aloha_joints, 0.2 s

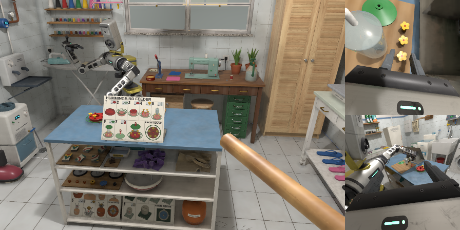R joints 59 26 3 99 -53 97 -25, 367 -153 446, -22 97 -7, 97 23 6, 110. L joints -53 102 21 72 -107 87 130, 258 697 58, -48 48 -73, 71 71 0, 40. Torso joints 365. Base. Camera 952 2350 880, -50 -76 -42, -84 55 0
[-0.929, 1.780, 0.358, 1.262, -1.871, 1.515, 2.276, 0.37, 1.037, 0.451, 0.050, 1.719, -0.934, 1.698, -0.438, 1.00, 0.365, 0.000, 0.000, 0.000]

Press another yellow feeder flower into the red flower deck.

[-0.981, 1.818, 0.313, 1.232, -1.813, 1.434, 2.290, 0.37, 1.033, 0.451, 0.051, 1.720, -0.934, 1.698, -0.441, 1.00, 0.366, 0.000, 0.000, 0.000]
